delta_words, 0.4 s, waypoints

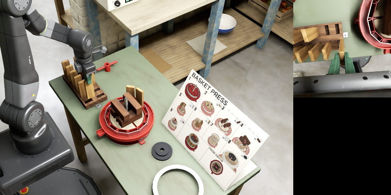R -250 1031 1016, 0 100 0, 55 0 -84, 11. Base. Camera 1210, 1 75 66, 100 -1 0

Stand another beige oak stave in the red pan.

R right 111 up 26 near 24 cw 10 close 11
